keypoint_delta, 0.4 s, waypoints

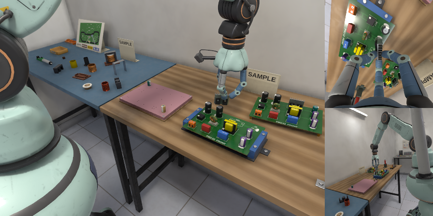R 178 350 593, -1 100 0, 66 1 75, 12, tips 0 -12 148, 13 9 147, -13 8 148. Base. Camera 467, -4 55 83, 100 6 0

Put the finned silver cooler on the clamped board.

R540522457503501516498501482t500507497i495495497m503497498
